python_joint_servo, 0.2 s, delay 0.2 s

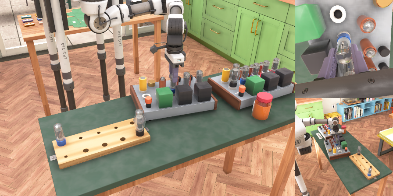R joints -82 97 86 118 82 90 70, 634 166 139, 0 0 -100, -96 27 0, 28. Torso joints 631. Base. Camera 1504 -473 729, -73 42 -54, 51 86 -1
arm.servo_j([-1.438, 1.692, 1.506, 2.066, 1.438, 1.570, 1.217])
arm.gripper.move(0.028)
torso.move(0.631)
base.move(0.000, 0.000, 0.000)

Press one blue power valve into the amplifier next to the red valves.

arm.servo_j([-1.438, 1.691, 1.502, 2.061, 1.430, 1.572, 1.221])
arm.gripper.move(0.039)
